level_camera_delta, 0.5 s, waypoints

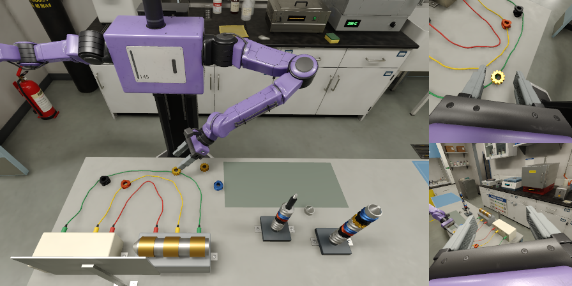R -709 302 454, 75 7 -66, -66 -9 -75, 94. L -123 686 494, -71 66 -25, -33 1 95, 54. Base. Camera 1562, 1 76 64, 100 -1 0

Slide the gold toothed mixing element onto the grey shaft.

R500500500 L481555493501500500500 B500500500
